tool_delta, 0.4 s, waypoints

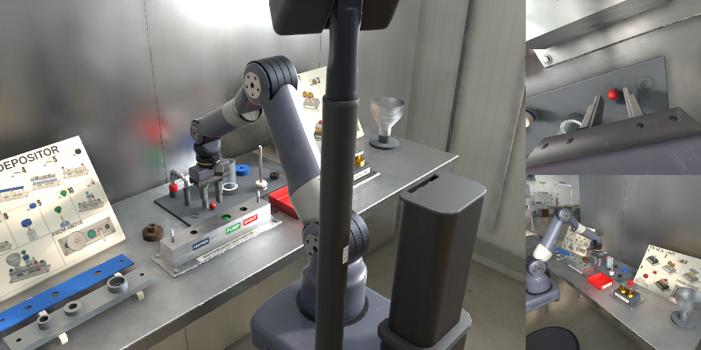R -164 712 1253, 1 100 0, -75 1 -66, 38. Base. Camera 1647, -1 45 89, 100 2 0

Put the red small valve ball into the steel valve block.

R500499506500500499500 B500500500
